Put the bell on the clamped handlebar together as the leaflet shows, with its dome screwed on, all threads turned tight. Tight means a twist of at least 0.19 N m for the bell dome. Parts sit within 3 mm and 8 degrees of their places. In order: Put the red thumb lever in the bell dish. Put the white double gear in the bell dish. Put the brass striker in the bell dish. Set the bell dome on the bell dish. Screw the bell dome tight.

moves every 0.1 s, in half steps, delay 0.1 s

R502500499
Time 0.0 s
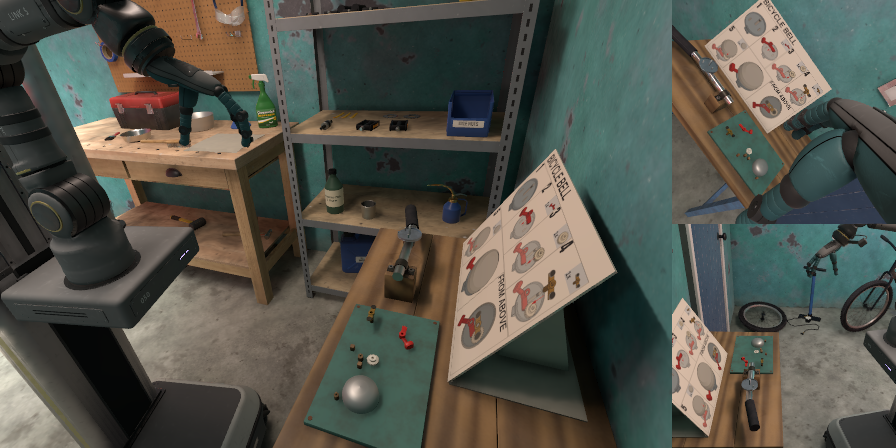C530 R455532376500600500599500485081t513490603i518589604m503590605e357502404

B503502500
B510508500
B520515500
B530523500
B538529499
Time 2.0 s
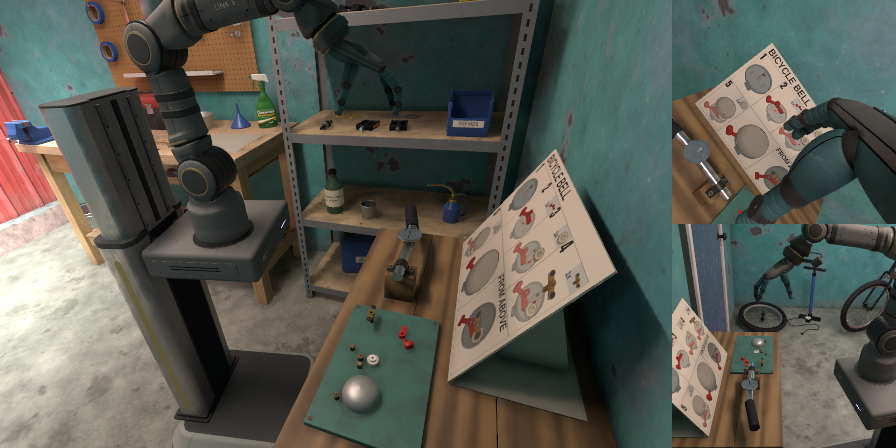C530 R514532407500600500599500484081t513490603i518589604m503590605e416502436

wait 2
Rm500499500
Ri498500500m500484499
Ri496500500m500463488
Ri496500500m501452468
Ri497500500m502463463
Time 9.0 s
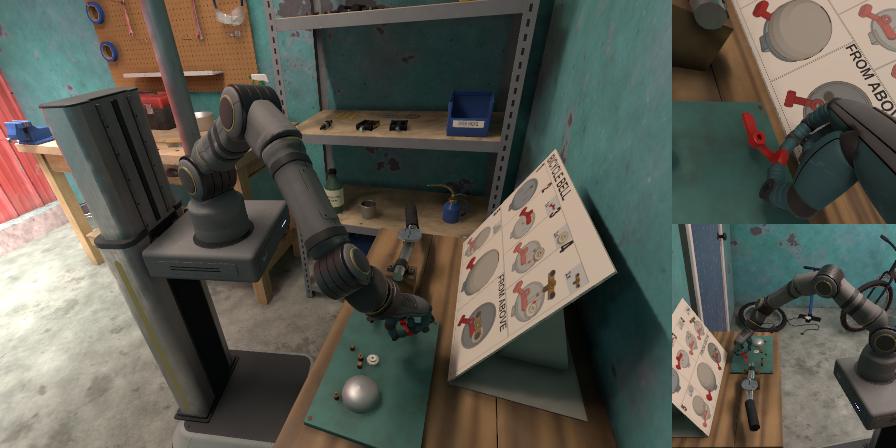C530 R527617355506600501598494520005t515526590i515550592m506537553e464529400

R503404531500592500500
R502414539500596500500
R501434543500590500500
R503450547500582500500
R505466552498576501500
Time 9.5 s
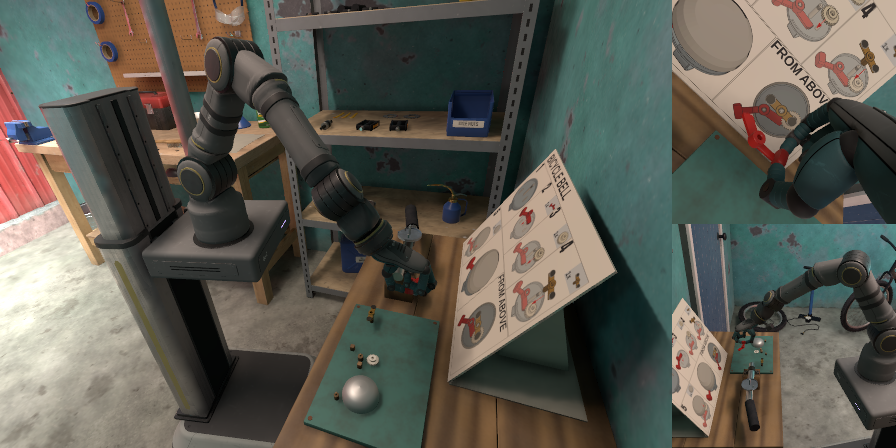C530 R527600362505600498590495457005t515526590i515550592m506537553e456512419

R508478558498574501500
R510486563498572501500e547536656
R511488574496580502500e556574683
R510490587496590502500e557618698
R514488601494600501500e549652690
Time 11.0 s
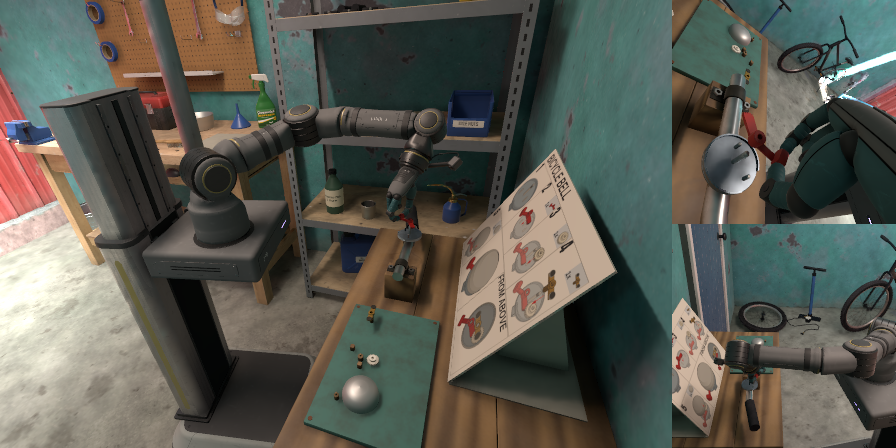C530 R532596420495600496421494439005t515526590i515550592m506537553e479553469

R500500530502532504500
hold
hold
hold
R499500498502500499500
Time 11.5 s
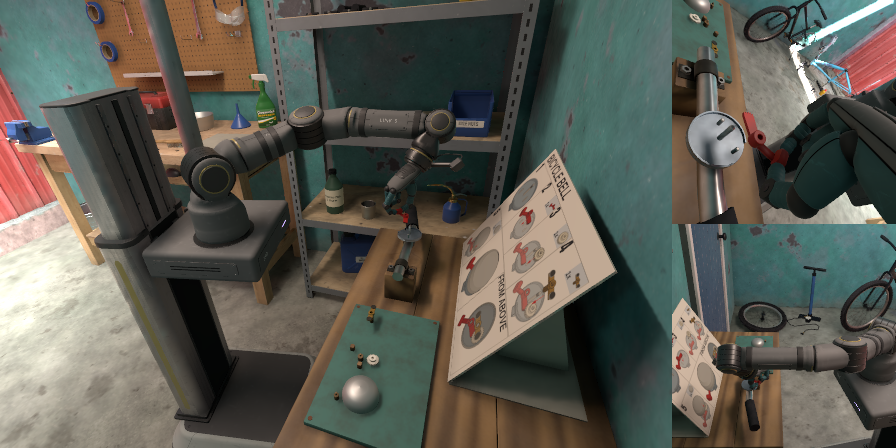C530 R532597426493600497411492456005t515526590i515550592m506537553e482553463

hold
hold
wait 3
R498498496
hold
hold
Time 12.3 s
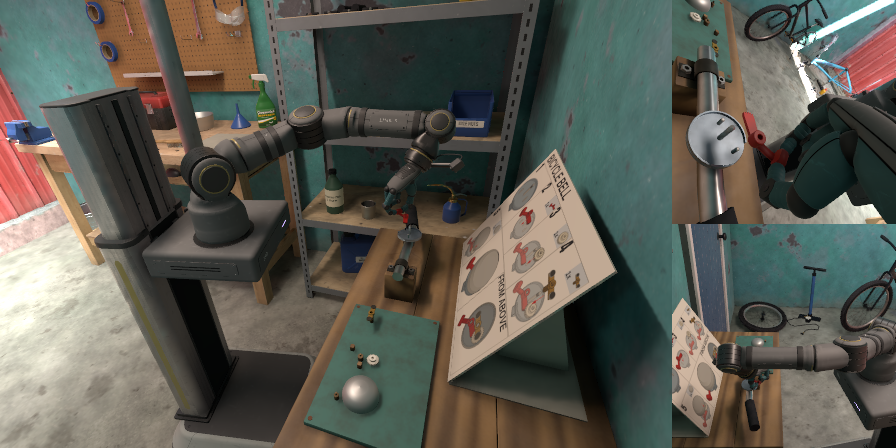C530 R531597426493600498411493456005t515526590i515550592m506537553e482552463

hold
R499500498
R499504498500498500500
R499508498e498496501
R498510496498498501500e497490499
R498510496498498501500
R498512496
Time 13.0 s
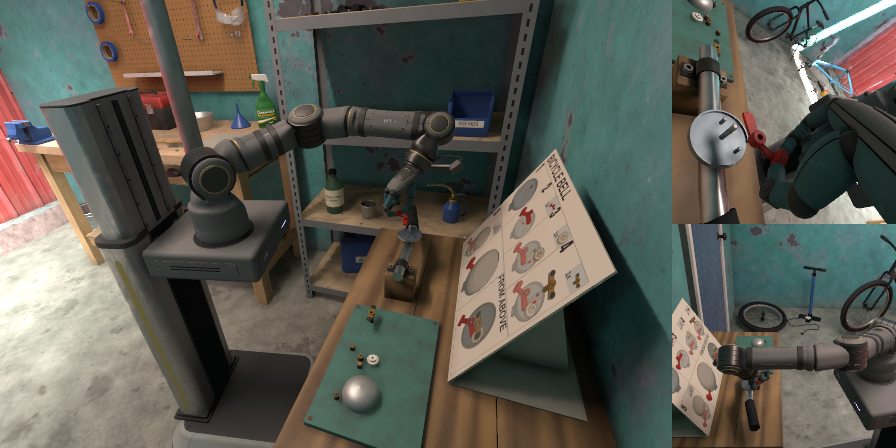C530 R531598425493600497411493455005t515526590i515550592m506537553e482552463

R499512498
R500512500
R502510499
R499510498
R499512498
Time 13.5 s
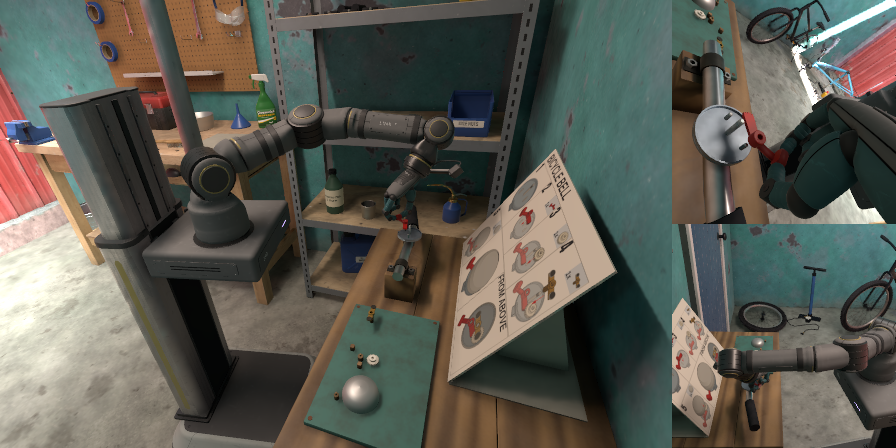C530 R531600425493600497411492454005t515526590i515550592m506537553e482552463

R499512498
R499512498
R499512498
R499512498
R500510500
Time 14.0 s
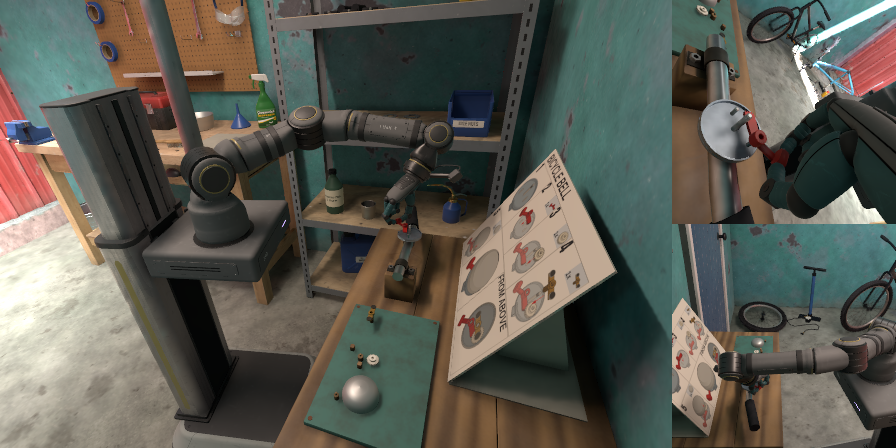C530 R531603425493600497411492454005t515526590i515550592m506537553e482553463

R500510500
hold
hold
R499500498
hold
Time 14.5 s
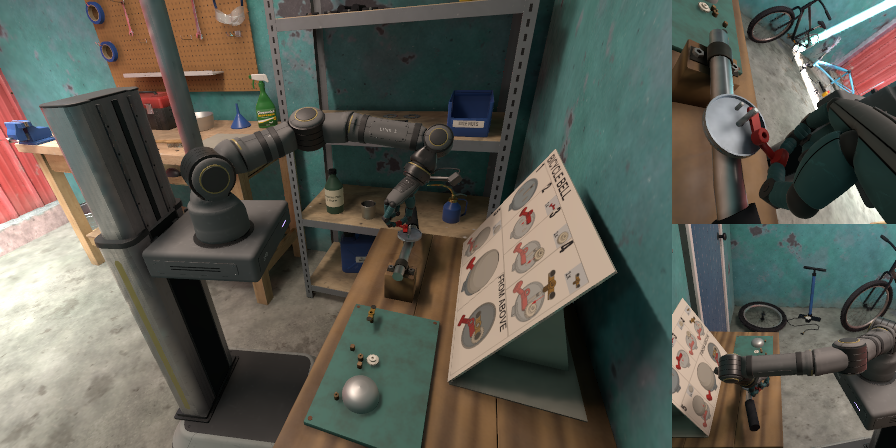C530 R531605425493600497411492454005t515526590i515550592m506537553e482554463

hold
R499498498503500501500
R499498498505500502500t500507498i502493496m500501499
R501496497511500504500
R501496497513500505500
R500494496516502506500
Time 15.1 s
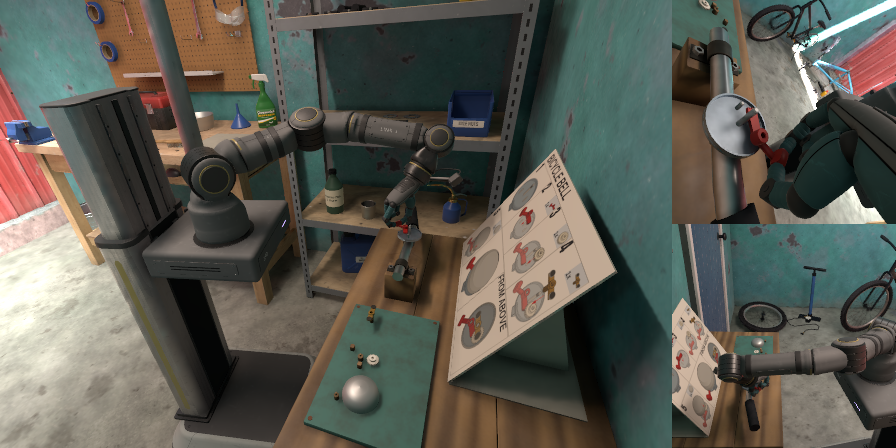C530 R531604425492600499411492454005t515526590i516550592m506538553e482553462

R500494496518502507500
R500496496518502507500e512486462
R501496497518502507500e508482459
hold
hold
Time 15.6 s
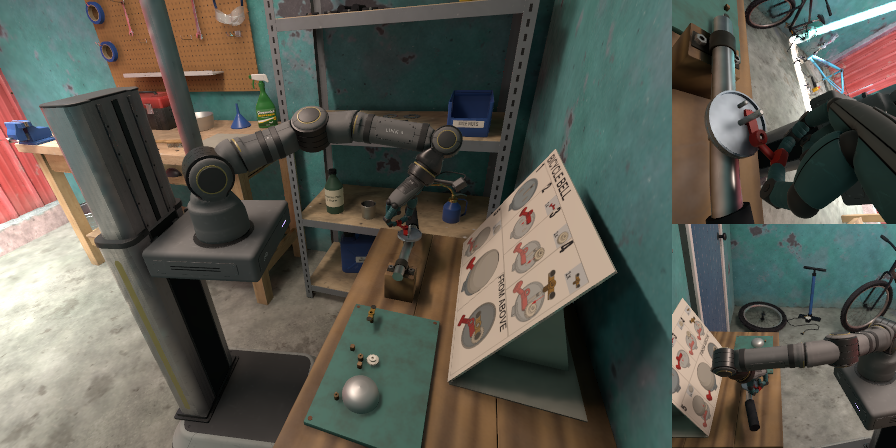C530 R531604425487598512411493454005t514526591i516550592m506538552e485552456

R500498500503500501500
hold
hold
hold
R499500498
R499500498497498497500
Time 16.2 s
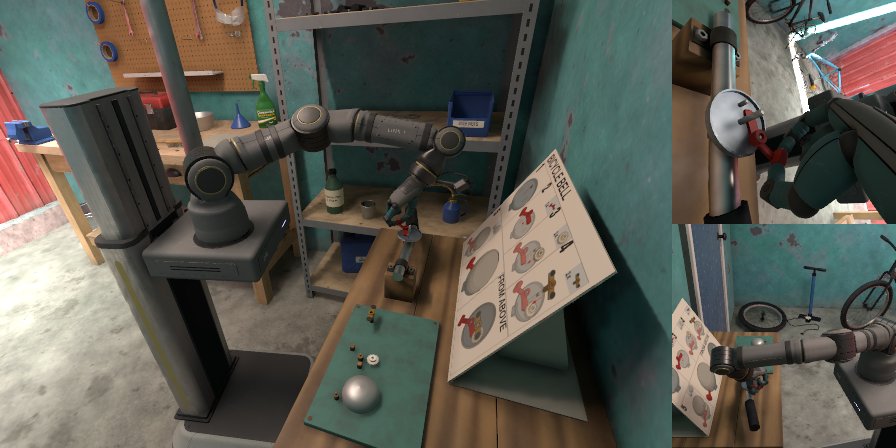C530 R531603425486598515411494454005t514526591i516550592m506538552e485551454

R499502498494498496500
R499504498491498495500
R499504498489500494500
R499504498487500495500
R499504498489500494500
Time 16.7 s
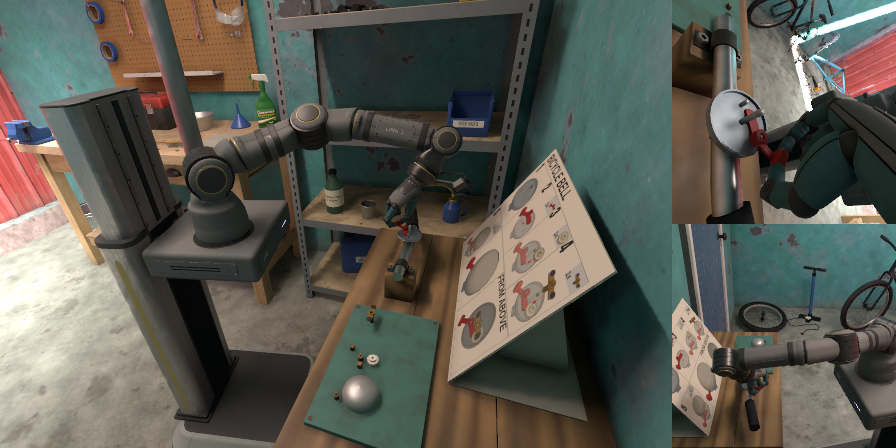C530 R531604425488599510411494454005t514526591i516550592m506538552e484550456

hold
hold
hold
hold
Rt501503499i500496498
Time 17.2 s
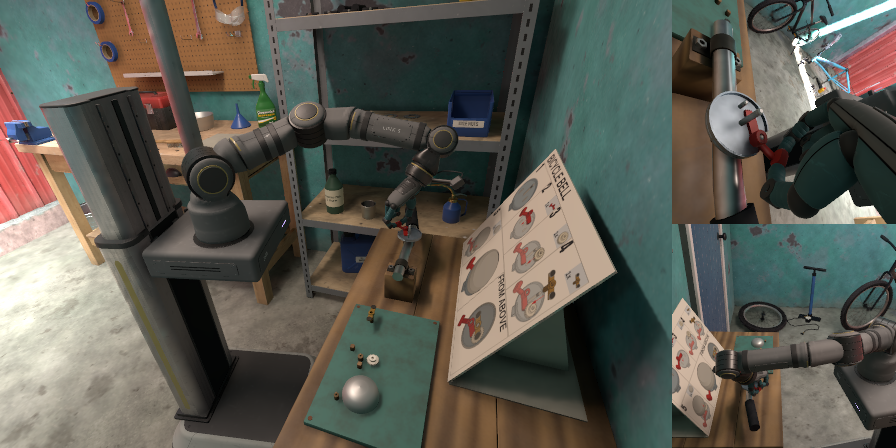C530 R531605425491599505411494454005t514526591i516550592m506538552e483550459

Rt500499500i500500501
R502498499i500501500
Rt500498500i500502500
Rt500498500i500502499
R499500498t500497500i500503500
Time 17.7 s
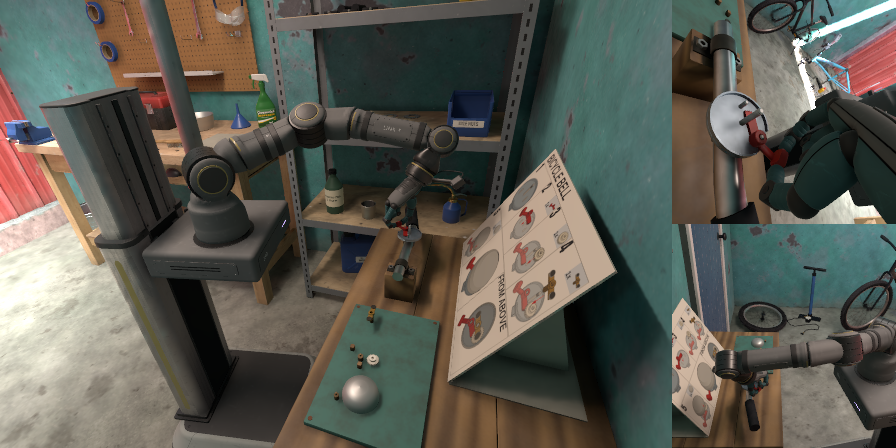C530 R531605425491599505411494454008t514524591i516552592m506538552e483550458

Rt499493501i499509500m500499504
Rt499495501i498508500m500499505
Rt500497500
Rt500499499m500500505
Rm500500505
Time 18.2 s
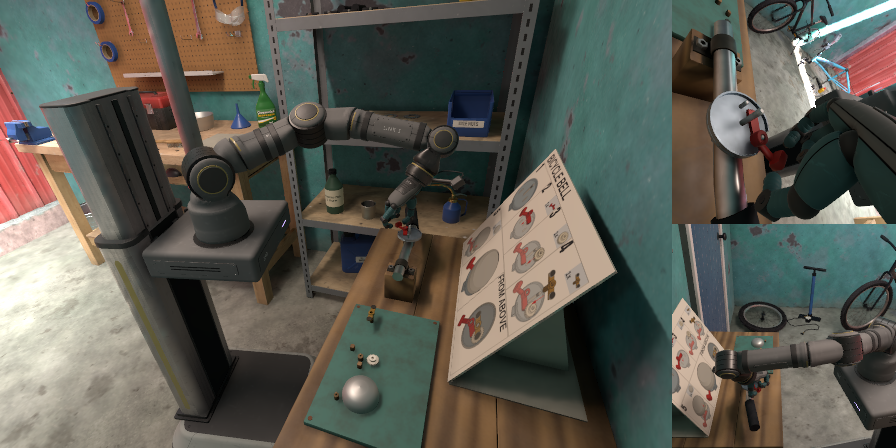C530 R531605425491599505411494454018t513518591i514561592m506537557e483550458

R499498498m500499504
hold
R500496500
R500488500
R500470500
R495456485500492500500m500500501
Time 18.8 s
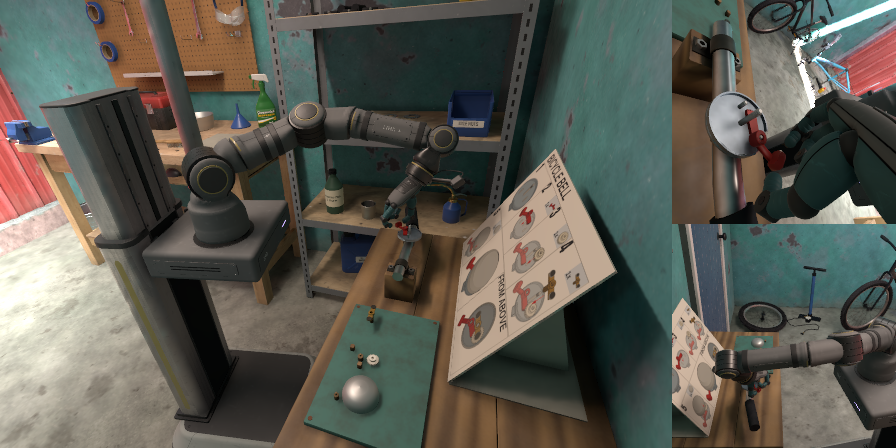C530 R531604425491599505411494454018t513518590i514561592m506536562e483550458

R488448464500480500500
R478456431499460498500
R467472396498440496500
R461486371498424495500
R454494356496416495500
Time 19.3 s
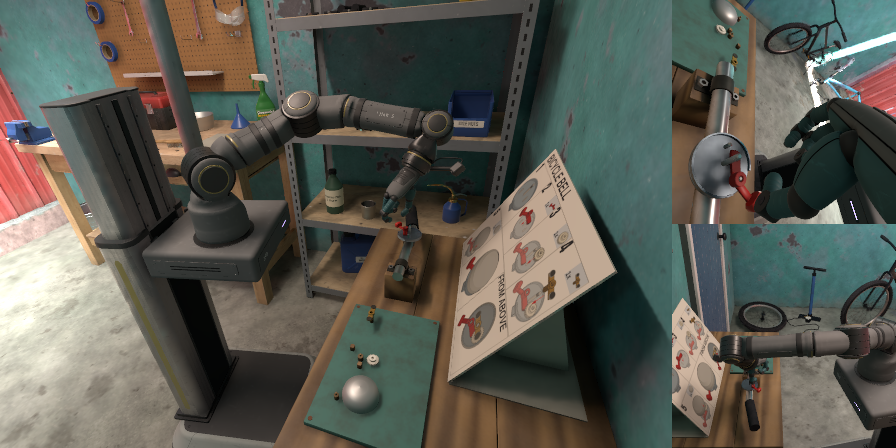C530 R529596416491600504421495438018t513518590i514561592m506536563e479543461

R451498349496412495500
R450500347498410495500
R452504346498410495500
R453510348499412494500
R453526354499420494500
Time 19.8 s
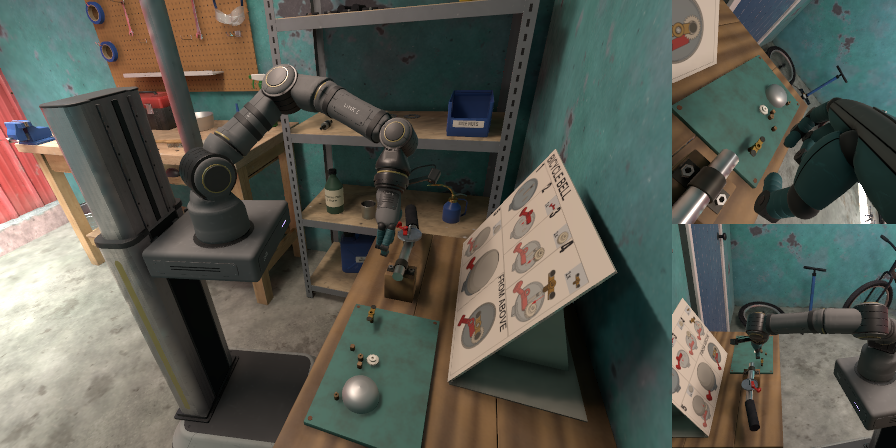C530 R520595385495600499472497404018t513518590i514561592m506536563e470528461

R457550362499432494500
R460572375499446494500
R468588392499462494500
R472586412500474496500
R479574433498482496500
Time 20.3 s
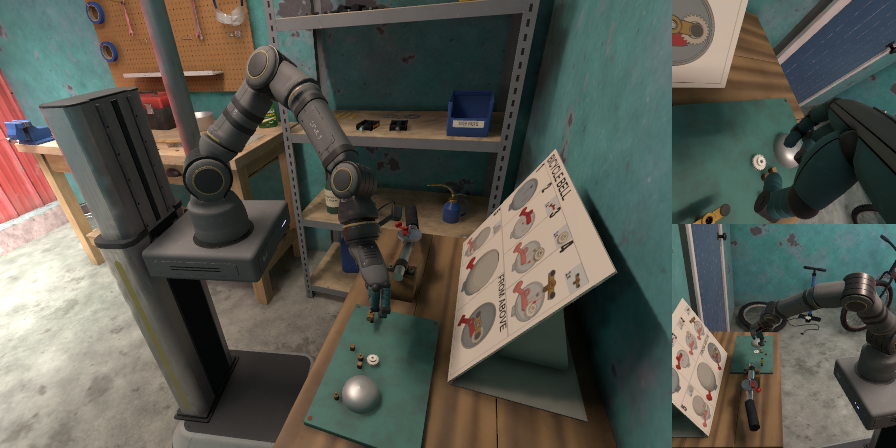C530 R512606357499600498518499402018t513518590i514561592m506536563e468519440

R486552454
R493530475
R498512490
hold
hold
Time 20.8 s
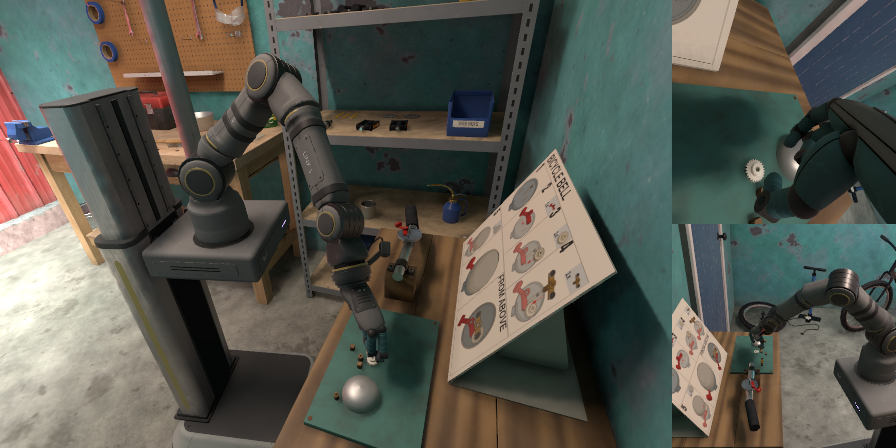C530 R509617348500600498526498403018t513518590i514561592m506536563e471521428

hold
hold
R500514500500490500500
R502526499500482500500
R502538499500480500500
R502540499502486499500
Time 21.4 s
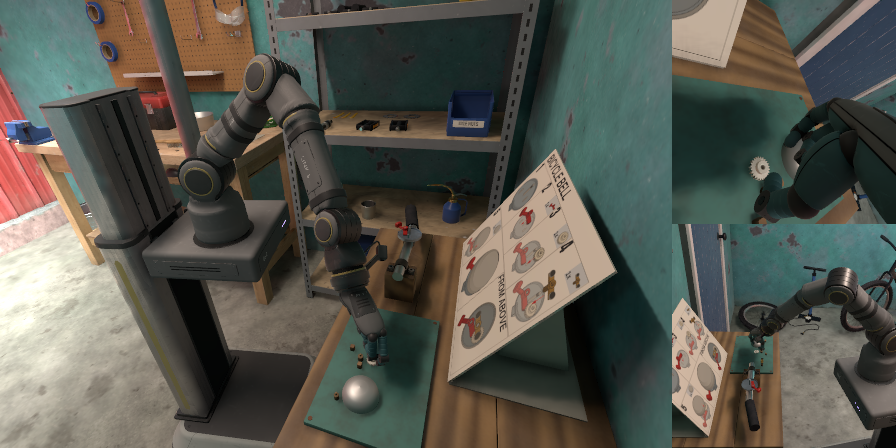C530 R509619348501600498531498405018t513518590i514561592m506536563e470521426

R500540500502492499500
R500536500
R500524500
hold
hold
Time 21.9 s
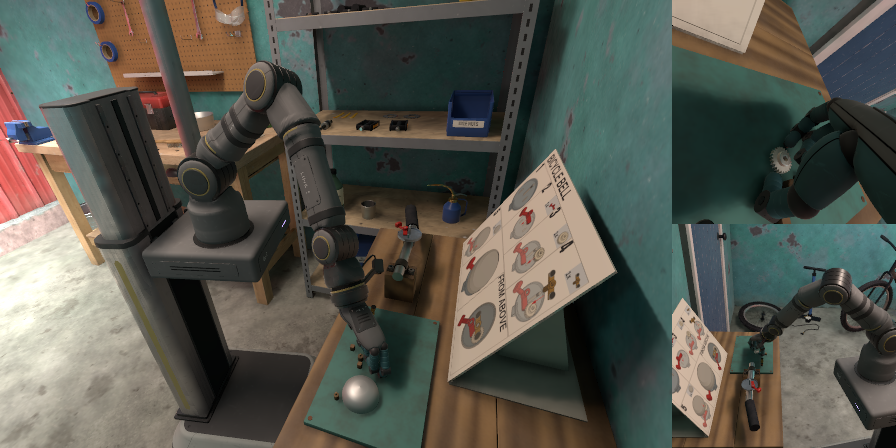C530 R509626348501600498536498407018t513518590i514561592m506536563e471524420

hold
Rt501505500i500495500
hold
hold
Ri501495500
hold
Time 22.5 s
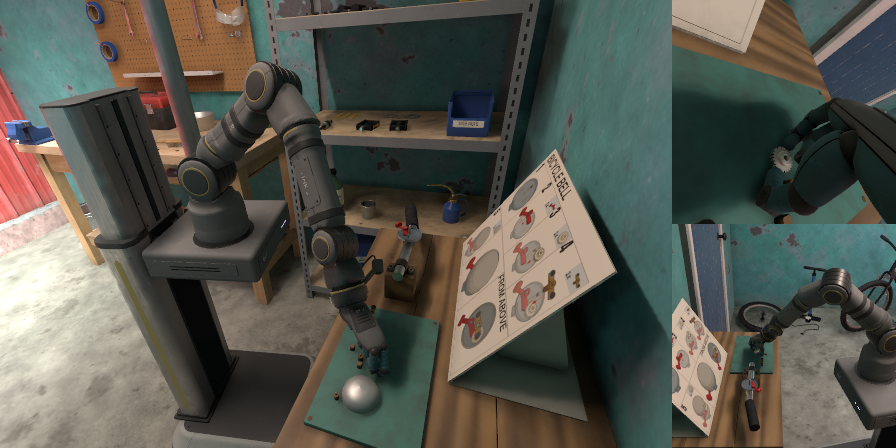C530 R509627348501600498536498407011t514522590i514556591m506536563e471524420

Rt500502500i500495500
Ri500498500
Rt500500499m500500499
Rt500503498i500497498m500500497
hold
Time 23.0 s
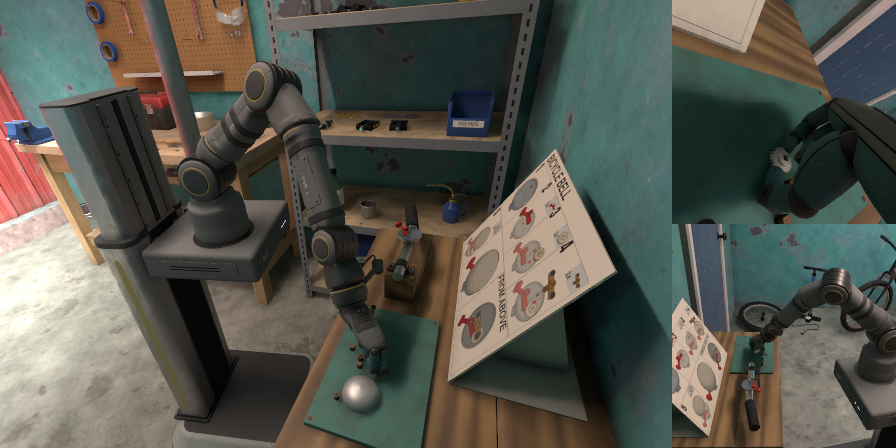C530 R509627348501600498536498407009t514523590i515553591m506536562e471524420

Rt501504499i501496499m500500497
Ri501496499m500500497
Ri501495499
Rt500503499m500500497
hold
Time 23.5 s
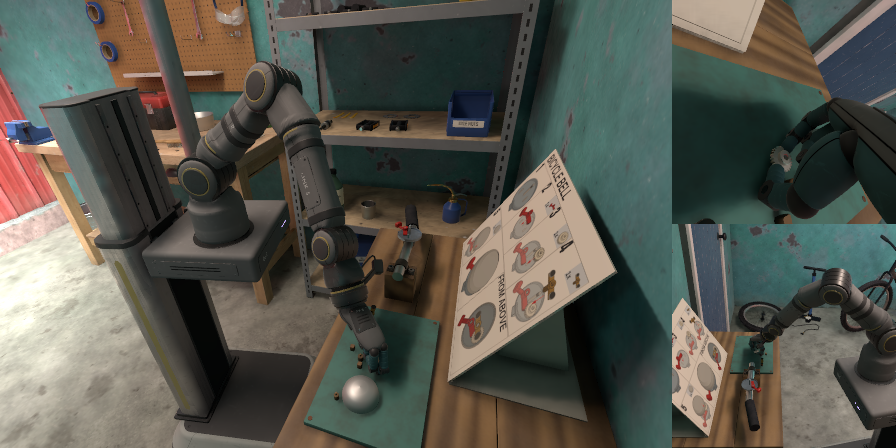C530 R509627348501600498536498407007t515525590i515552591m506536557e471524420

hold
R500486500m500500498
R501470502
R503448507500496500500
R510434517498490501500m500501498
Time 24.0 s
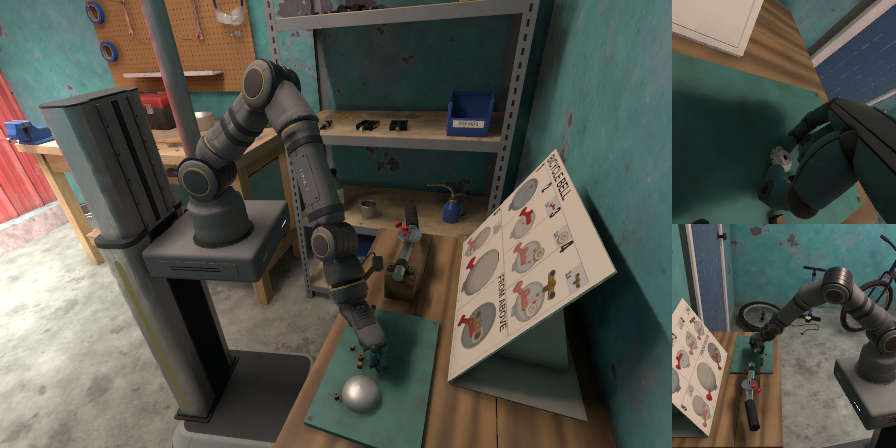C530 R509624348501600498536498407007t515525590i515552592m506537555e470523421

R519412538498478501500
R527396560500466500500
R536388582500456500500
R542394601500450500500
R553422621501448502500
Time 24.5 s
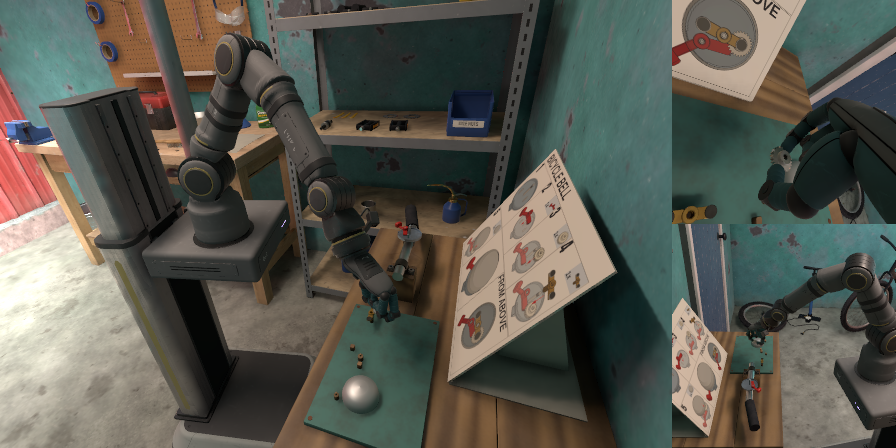C530 R514604359502600498554497416007t515525590i515552592m506537553e458512427

R560452637500446500500
R565480648500448500500
R565496653500448500500
R564504651500450500500
R561508644500452500500
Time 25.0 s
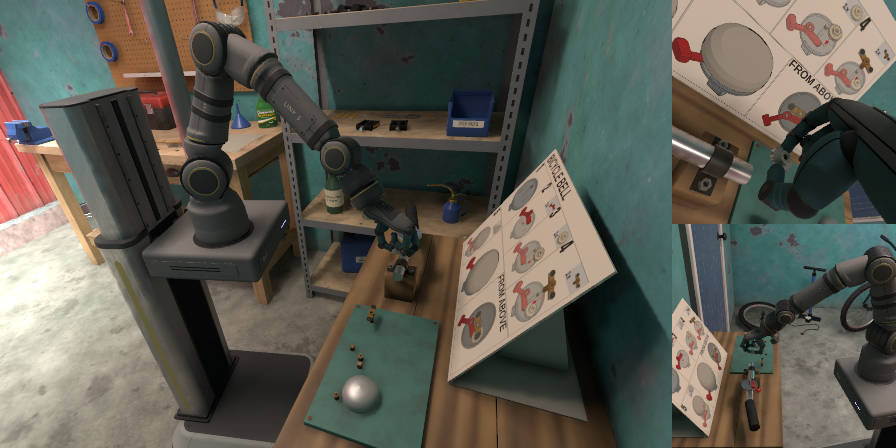C530 R526596388502600498582497442007t515525590i515552592m506538553e447506433

R553508625500460500500
R542506600500468500500
R526504563502480499500
hold
hold
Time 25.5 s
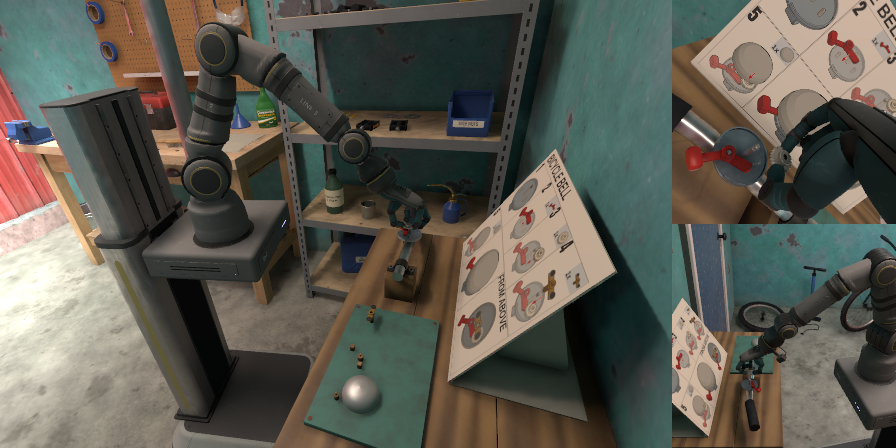C530 R535598410503600498593497464007t515525590i515552592m506538553e448506436

hold
hold
R502500499
R502504499498500501500
R502506499
R501510497
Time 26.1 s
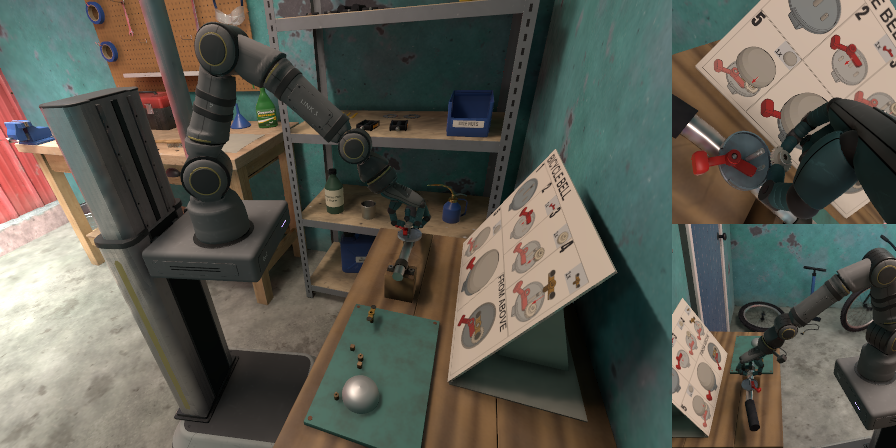C530 R536598411503600498593497465007t515525590i515552592m506538553e448506436

R501512497498500501500
R499514498
R500512500
R500512500
R501512497
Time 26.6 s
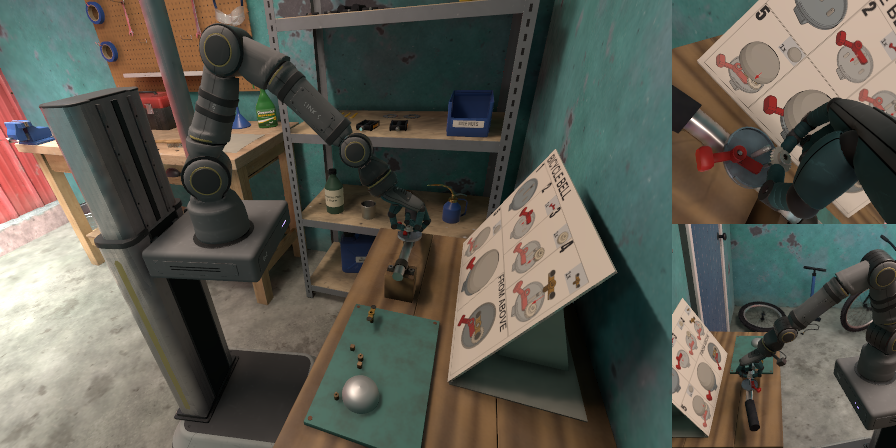C530 R536601411502600497594497465007t515525590i515552592m506538553e450507437

R501512497
R501512497
R500512500
R500512500
hold
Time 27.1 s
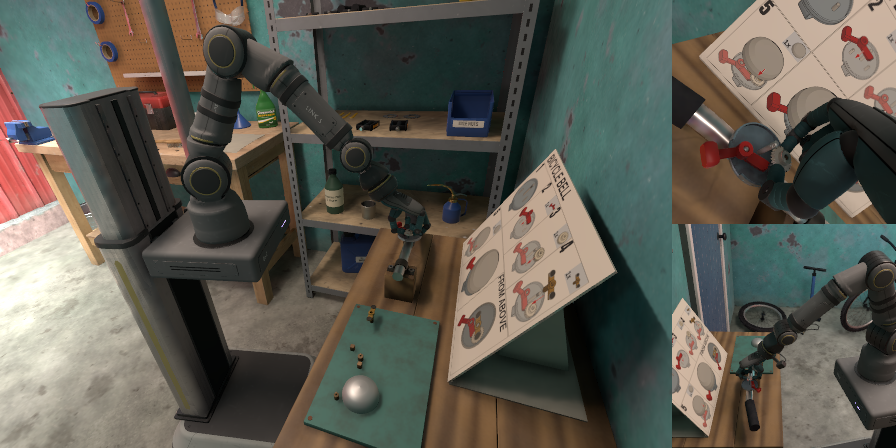C530 R536603411502600497594497465007t515525590i515552592m506538553e451508437

hold
hold
hold
Rt500501500i500497499
Rt499500500i500499500
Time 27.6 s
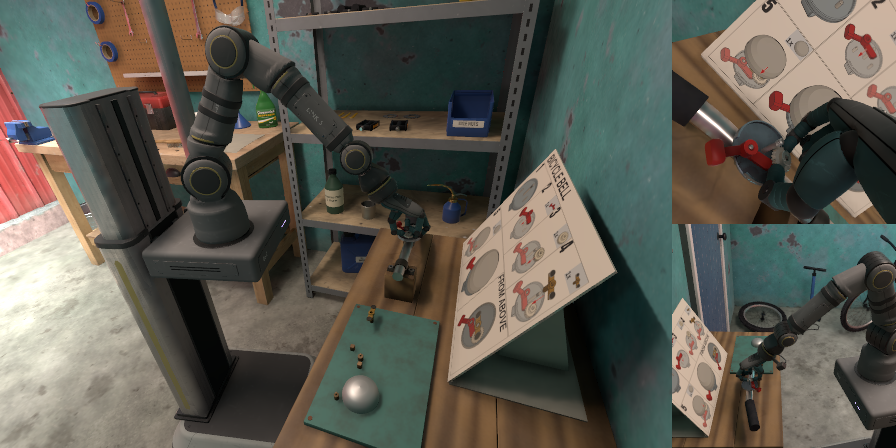C530 R536604411502600497594497465007t515525590i515552592m506538553e452508437

R501496497t500499500i500501500
Rt500498500i500502500
Rt500497500i500503499
R500494500t500497501i500503500
R500478500t500497500
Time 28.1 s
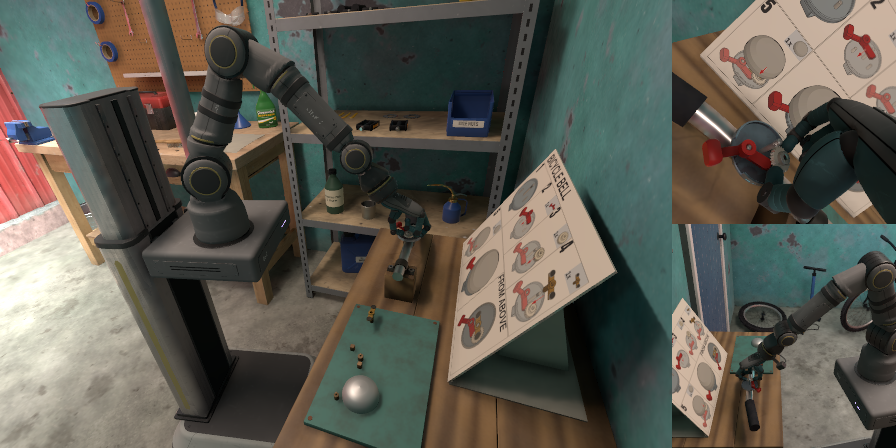C530 R536604411502600497594497465011t514522590i515554592m506538553e452508437

R498462496t500500499i500503500m500499504
R489452479500496500500t500501499i499502500m500500505
R474454457500494500500t500501500m500500505
R457466432502488499500m500500505
R444480413501486497500m500500504
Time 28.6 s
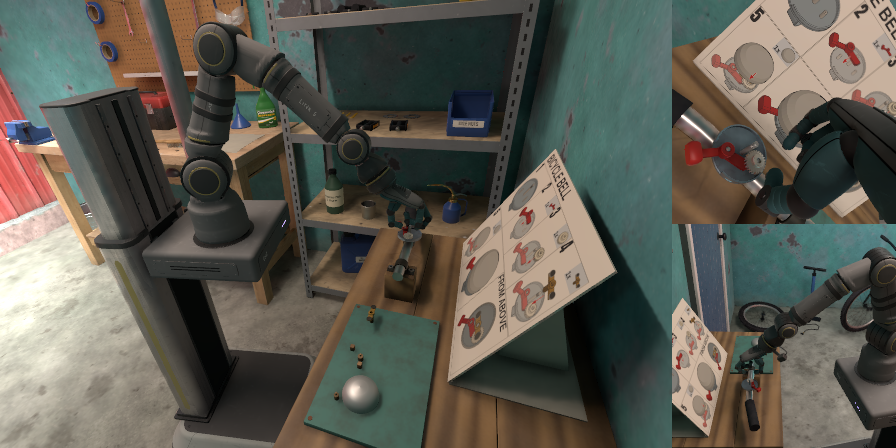C530 R534597408503600497594497466013t514521590i514558592m506537557e446505434

R435492397501484497500m499500504
R431496388500482496500e469496459
R428504381500480496500m500500501e480502461
R428512376499478494500
R435536387499480494500
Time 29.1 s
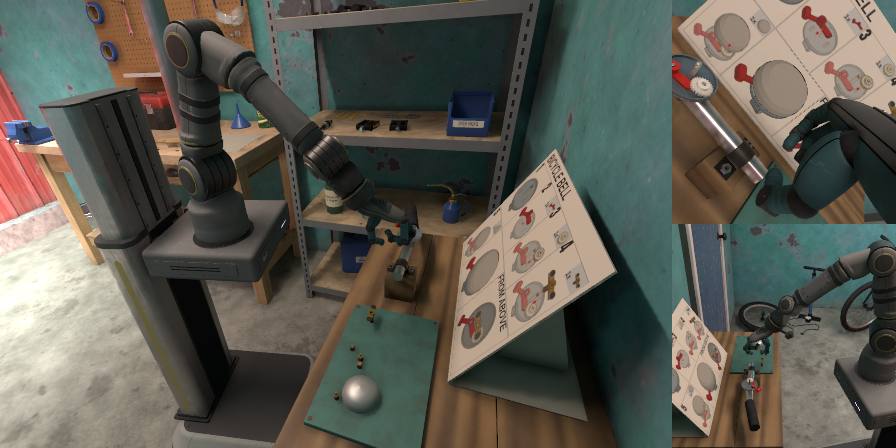C530 R521595388504600498597495477013t514521590i514558592m505537562e438504424

R450566415500484496500
R469586448499488498500
R484582474
R493562488
R497536497500498500500
